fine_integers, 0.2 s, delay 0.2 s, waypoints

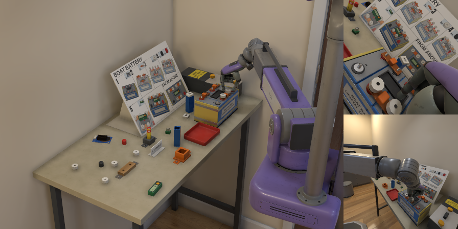R 478 -525 139, 0 -1 -100, 98 20 0, 12, tips 15 25 122, 15 69 123, 6 35 86, -9 32 78, -18 31 69. Base. Camera -220 1504 1245, 37 -78 -50, -90 -44 0
47827,-52451,13862,19884,24252,-122,1207,1458,2526,12189,1547,6919,12258,648,3546,8600,-911,3159,7788,-1825,3141,6937,0,0,0

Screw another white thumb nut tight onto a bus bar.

47827,-52451,13662,6873,30682,-36,701,1559,3026,12188,1547,6619,12258,642,3593,8726,-922,3153,7768,-1808,3211,7068,-26,11,-1
